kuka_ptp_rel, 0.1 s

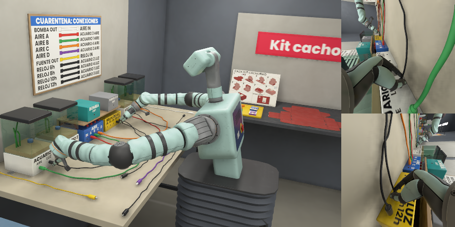R joints 65 63 -50 72 123 -47 -85, 694 -289 849, 67 -3 -75, 5 100 0, 2, tips 13 28 104, 14 48 105, 6 37 58. L joints 67 67 -56 68 138 -47 -98, 690 320 847, 67 1 -74, -2 100 0, 2, tips 13 -28 104, 14 -50 105, 5 -36 59. Torso joints 165. Base. Camera -154 1342 1501, 30 -91 -30, -94 -33 7

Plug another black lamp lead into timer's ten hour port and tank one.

R: PTP_REL {A1 0.40, A2 1.13, A3 -0.47, A4 1.68, A5 -0.87, A6 0.43, A7 2.08}
R: GRIP(10.7)
R: SET_index({index_x 0.5, index_y 1.5, index_z -0.6})
L: PTP_REL {A1 0.32, A2 1.22, A3 -0.38, A4 1.77, A5 -0.75, A6 0.77, A7 1.69}
L: GRIP(9.9)
